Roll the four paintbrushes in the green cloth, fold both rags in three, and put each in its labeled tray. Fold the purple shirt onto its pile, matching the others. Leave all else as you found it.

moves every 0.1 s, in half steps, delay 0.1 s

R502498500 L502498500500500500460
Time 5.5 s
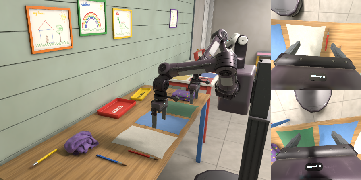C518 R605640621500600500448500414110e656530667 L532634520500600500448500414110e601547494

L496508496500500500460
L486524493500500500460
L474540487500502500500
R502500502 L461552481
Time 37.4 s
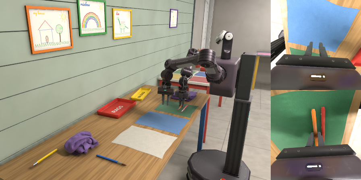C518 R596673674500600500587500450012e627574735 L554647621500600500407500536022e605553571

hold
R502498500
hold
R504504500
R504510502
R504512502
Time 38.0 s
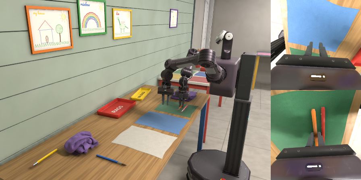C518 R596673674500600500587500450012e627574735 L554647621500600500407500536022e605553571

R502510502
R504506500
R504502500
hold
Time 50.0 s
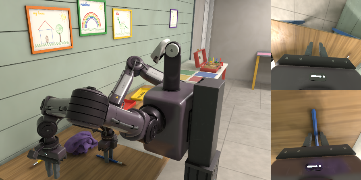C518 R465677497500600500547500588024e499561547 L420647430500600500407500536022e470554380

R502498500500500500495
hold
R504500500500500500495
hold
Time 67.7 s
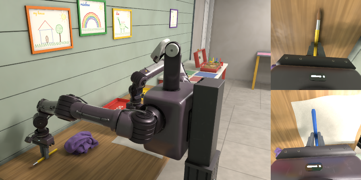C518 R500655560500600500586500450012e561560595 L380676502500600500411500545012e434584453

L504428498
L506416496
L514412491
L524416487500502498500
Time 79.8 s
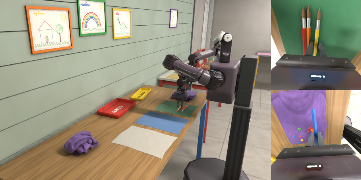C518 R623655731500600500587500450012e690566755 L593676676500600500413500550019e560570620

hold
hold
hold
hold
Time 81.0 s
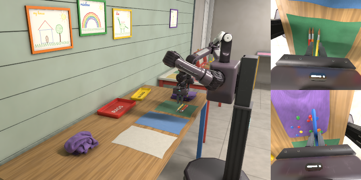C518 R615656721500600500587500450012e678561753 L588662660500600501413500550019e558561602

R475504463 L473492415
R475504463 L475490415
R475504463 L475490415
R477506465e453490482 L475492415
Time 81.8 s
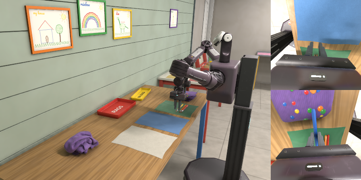C518 R604658705500600500587500450012e658558747 L577658625500600501414500551019e562567557

R492502488 L487496470e507544468
R494502488 L493498484
R496500492
hold
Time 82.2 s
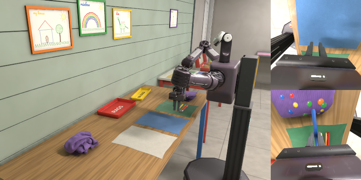C518 R601659703500600500587500450012e654558746 L574658619500600500414500551019e563578548

R502500498
hold
R502498500 L502498500
hold
hold
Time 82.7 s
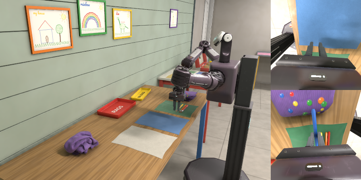C518 R601659702500600500587500450012e654558745 L574658619500600500414500551019e563578549

R504498504 L502498502
hold
hold
hold
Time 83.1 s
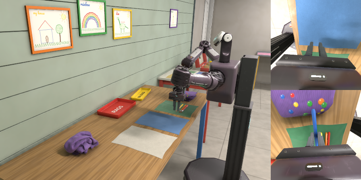C518 R601659703500600500587500450012e654558746 L574658620500600500414500551019e563578549

R491504482
R481508465500502500500
R470512449
R464514439e435504460
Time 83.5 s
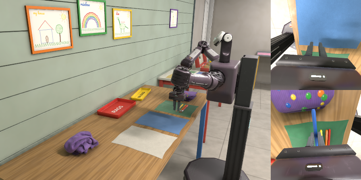C518 R598660698500600500586500449012e650558744 L574658620500600500414500551019e563577549

R462514435
R464518437
R468526447
R476534459 L504498502
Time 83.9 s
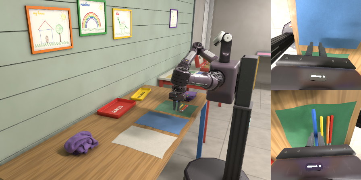C518 R590664684500600500586500450012e636560734 L574658620500600500414500551019e563577549

R489536478
R498532494
R502518500
R504506502
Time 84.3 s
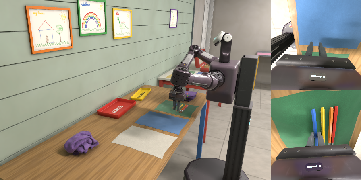C518 R587672680500600500586500449012e628565730 L574658620500600500414500551019e563577549

R504500502502500500500
hold
R502498500
hold
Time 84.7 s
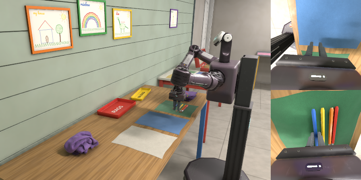C518 R587672680500600501586500449012e628566730 L574658620500600500414500551019e563577549

R502506500e498500498
R504512500e496504496
R508514498e496506500
R510512496
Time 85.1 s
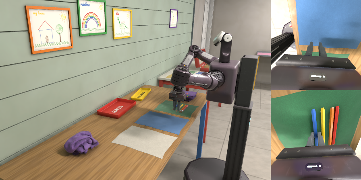C518 R587674680500600501586500449012e627566729 L574658620500600500414500551019e563578549

R514508493
R516504493
R512500496
hold
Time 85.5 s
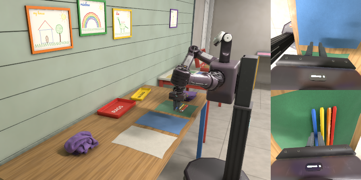C518 R590676678500600501586500449012e627567729 L574658620500600500414500551019e563577549

hold
hold
R502498500500500500510
R502498500500500500507
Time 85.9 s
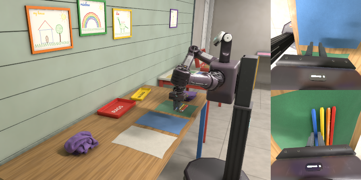C518 R590676678500600501586500449012e627567729 L574658620500600500414500551019e563577549

hold
hold
hold
hold
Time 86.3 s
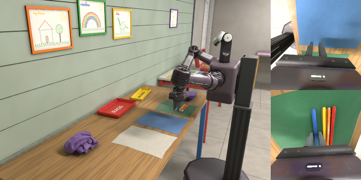C518 R590676678500600501586500449019e627567729 L574658620500600500414500551019e563577549

hold
hold
hold
hold
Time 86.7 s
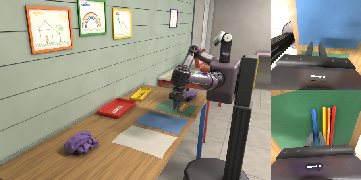C518 R590676678500600501586500449019e627567729 L574658620500600500414500551019e563577549

R504500500
hold
hold
hold
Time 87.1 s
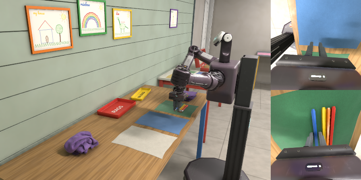C518 R590676678500600501586500449019e627567729 L574658620500600500414500551019e563577549

R502478502 L506500506500498500507
R502460502 L508500508
R504470500
hold
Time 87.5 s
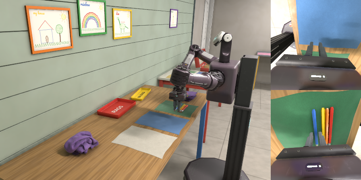C518 R590671678500600501586500449019e629565730 L575658621500600500413500550019e562577550

hold
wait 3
R502498500500500500507
hold
hold
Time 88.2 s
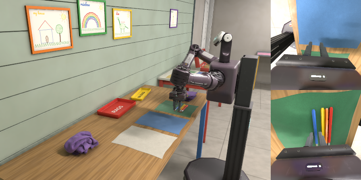C518 R590670678500600501586500449019e629564730 L575658621500600500413500550026e562577550

hold
hold
hold
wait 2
R510482504498500502500 L511502520
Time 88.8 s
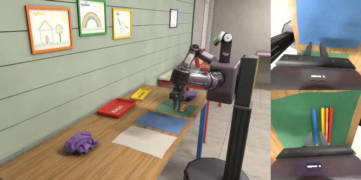C518 R590670678500600501586500449026e629564730 L575658621500600500413500550026e562577550

R522468507 L521506539500502500500e480468557
R546470506e531478519 L532510557e477448583
R566480502e531482521 L538510565500502502500e478456599
R576492497e529492521 L548514564500502502500e478474603
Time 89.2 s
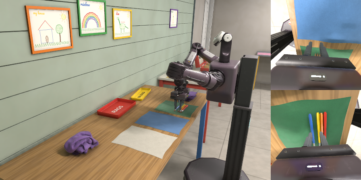C518 R597665679500600500586500449026e633561733 L580660630500600500414500551026e559570561

R578500493e523498519 L558518556500502500500e482488601
R576504493500502500500e519500517 L564520546e487496597
R574506493e515502515 L565524538e491502592
R568516494e506508512 L563530528
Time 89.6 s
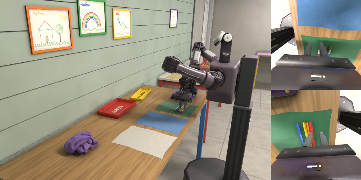C518 R614665678499600500586501449026e639560737 L592664642500600499414500552026e554566584

R554524494 L555534516
R532530495 L540532507
R512530498 L528526499
R502518498 L516514497
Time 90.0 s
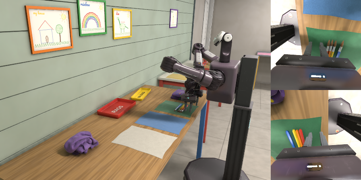C518 R623671677499600500586500449026e638562738 L603671645500600499414500552026e554570601

hold
hold
hold
hold
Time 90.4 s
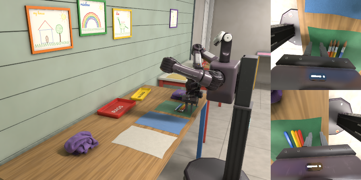C518 R623672677499600500586500449026e637564738 L604672645500600499414500552026e554571603

hold
L500500498
R498500498
hold
hold
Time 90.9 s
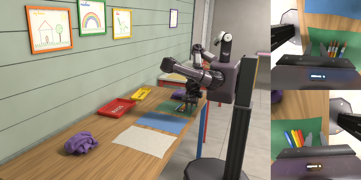C518 R622673677499600500586500449026e637564738 L604673645500600499414500552026e554571603

hold
R504506500 L502506498
R504512498 L504514496
R502516498 L506516496
R502514498 L506514498
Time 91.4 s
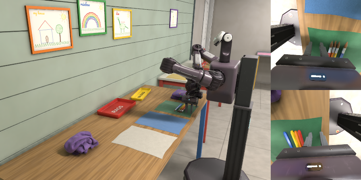C518 R623674677499600500586500449026e636565738 L604674644500600499414500552026e553572603

R502508500
hold
hold
hold
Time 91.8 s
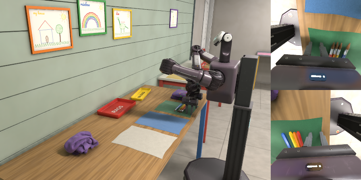C518 R623676677499600500586500449026e635567738 L604676644500600499414500552026e553574604

R502500498 L502502498
R502502498
R502504500 L502504500
R502504500
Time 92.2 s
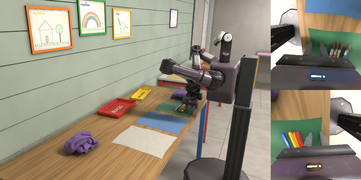C518 R623677677499600500586500449026e635567738 L604677644500600499414500552026e553574604

R502504500
hold
L502502500
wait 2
R502504500500500500497 L502502500500500500497
L502502500500500500496
L502502500500500500508
R502504500500502500508
hold
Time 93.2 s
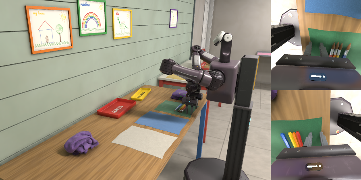C518 R623677677500600500586500449026e635567738 L604677644500600499414500552026e553574605

R500504500500500500497 L502502500500500500497
hold
hold
R502502500500500500508
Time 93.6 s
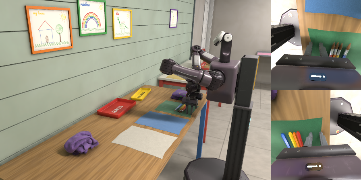C518 R623677677500600499586500448024e635567738 L604677644500600499414500552024e553574605

R502504500500500500497 L500502500500500500497
hold
L502502498500500500497
R502502500500500500508
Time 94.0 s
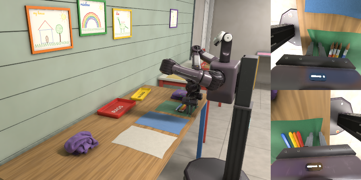C518 R623677677500600499586500448021e635567738 L604677644500600499414500552016e553574604

L502504500500500500497
R502504500500500500508
R502504500500500500497 L502502498500500500497
hold
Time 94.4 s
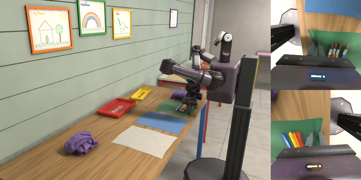C518 R623677677500600499586500449020e635567738 L604677644500600500414500552010e553574604

L500504500500500500497
R502504500500500500508
hold
R502504500500500500497 L500502500
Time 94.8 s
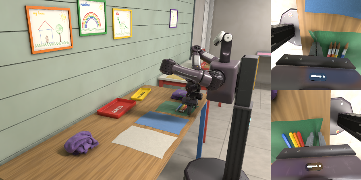C518 R623677677500600499586500449017e635567738 L604677644500600500414500552002e553574604

hold
L502502498500500500508
R502502500502500500508
hold
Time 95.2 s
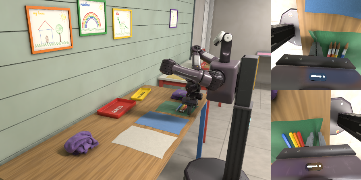C518 R623677677500600499586500449014e635567738 L605677644500600500414500552002e553574604

R502504498500502500497 L500504500
hold
hold
L500502498
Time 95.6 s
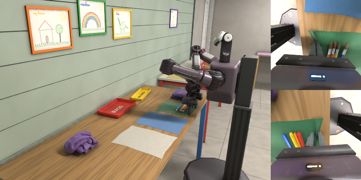C518 R623677677500600500585500448015e635567738 L604677644500600500414501552002e553574604

R502504500500500500497
L502504500
R502502500500500500497
hold
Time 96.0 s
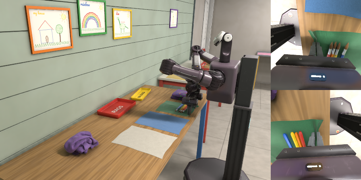C518 R623677677500600499585500448002e635568738 L604677644500600500414500552002e553574604

R500504500
hold
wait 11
R502496502500500500497 L500498500500500502492
R500488502 L500490500
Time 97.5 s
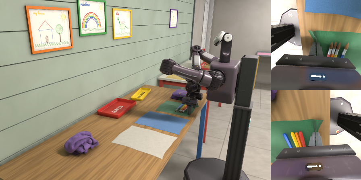C518 R623677677500600499585500448002e635568738 L604677644500600500414500552002e553574604

R498480502500498500500 L496480502500500498500
R494474504500498498500 L494476502498500496500
R490474506498500494500 L490476504496500494500
R488478506496500490500 L488478506496500492500
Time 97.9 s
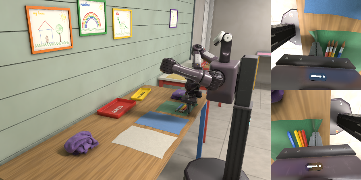C518 R622672678501600499586498449001e637565739 L603673645502600499415502552001e553572602

R488482508496500490500 L486480509496500492500
R486484509494500492500 L486482509496500492500
R486484509494500494500 L486484511496500492500
R486486511494502494500 L486486511498500490500
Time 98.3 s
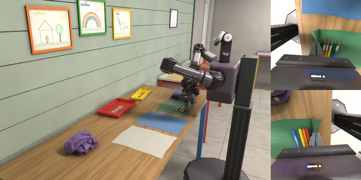C518 R618668680508600495586490449001e641564742 L600668647508600495415509552001e553571597

R486490511492500492500 L484490511498498490500
R484492509492500492500 L484492509498498490500
R484492509494500494500 L484492509498500490500
R484492511494500494500 L484492509498500492500
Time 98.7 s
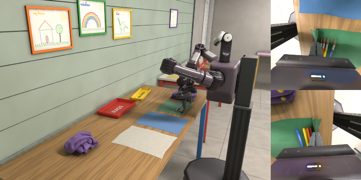C518 R615666682513599489585483450001e644564744 L596666649516599494416517551001e553571593

R484494511494502492500 L486494509496500492500
R486498511494502492500 L486498511496500490500
R486500509494500494500 L484500511498500490500
R484500509494500494500e496500498 L484498509498498492500
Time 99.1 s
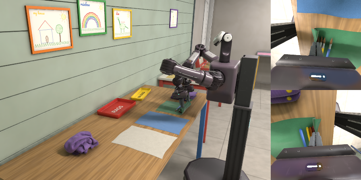C518 R611665684518597484583476450001e645565745 L592665652523597491417524550001e552572592

R486498509494502492500 L486498507498498492500
R486498509494502492500 L486500509498500490500
R484502509492500494500 L484502509496500490500e500500512
R484502511492500494500 L484502509496500492500e500498512
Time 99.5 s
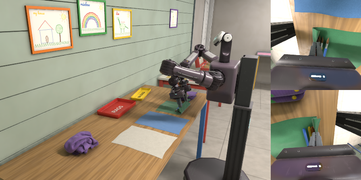C518 R607665686523595479581469451001e644566744 L589665654530595490419531549001e552573592

R486502511494500492500 L484502511498500492500e501504514
R486504509494500492500 L486504511498498490500e498508512
R484506509496502494500 L486506509496498492500
R486504509496502494500 L486504507496500494500
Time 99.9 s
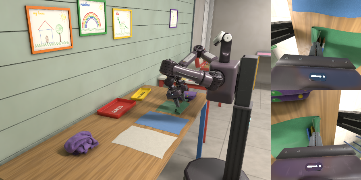C518 R603666689528592474579462453001e642567744 L585666656537592488421538548001e552573595

R490502506496500496500 L490502506498500494500
R494502504496500496500 L494502504
L498502500500500498500
L500500500
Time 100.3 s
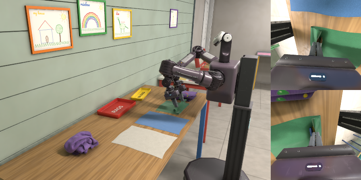C518 R601667690531590471578458453001e640569743 L583667657540591486422541547001e552574597

hold
hold
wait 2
R500500502 L500500500498500498500
R498502502498500498500 L498500500
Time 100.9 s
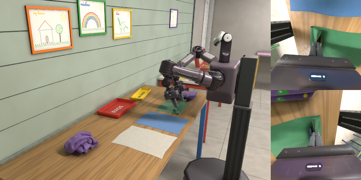C518 R601667690531590471578458453001e640569743 L583667657540591486422542547001e552574597

R496502502496500494500 L496502502498500496500
R494502504496500494500 L494504504498500494500
R494502504498500496500 L494504504498500494500
R494504504498500496500 L494502502498498494500
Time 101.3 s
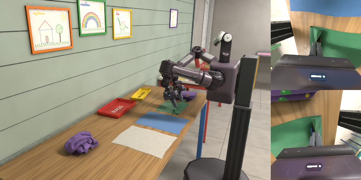C518 R600667691534589469576454454001e638570742 L581668658543589485424545546001e552575599

R494504504496500494500 L494502502496500494500
R494502504496502494500 L494502504496500494500
R494502504496502494500 L494502504498500494500
R494502504496500494500 L494502502498500494500
